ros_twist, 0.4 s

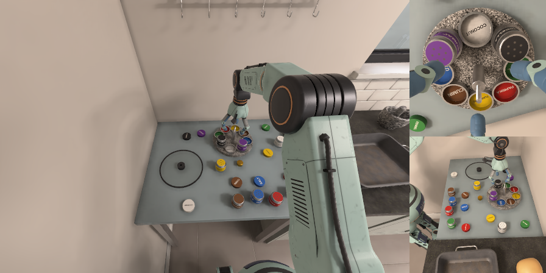R 603 39 151, 1 0 -100, 79 61 0, 75, tips 0 -46 147, 39 23 147, -39 23 147. Base. Camera 50 208 692, 68 -2 -74, -3 -100 0

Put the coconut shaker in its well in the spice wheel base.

twist: {linear: {x: 0.000, y: -0.240, z: -0.041}, angular: {x: 0.01, y: 0.00, z: -0.13}}
gripper: {position: 0.075}
thumb: {thumb_x: 0.000, thumb_y: 0.000, thumb_z: 0.000}
index: {index_x: 0.000, index_y: 0.000, index_z: 0.000}
middle: {middle_x: 0.000, middle_y: 0.000, middle_z: 0.000}
cmd_vel: {linear: {x: 0.000, y: 0.000}, angular: {z: 0.000}}
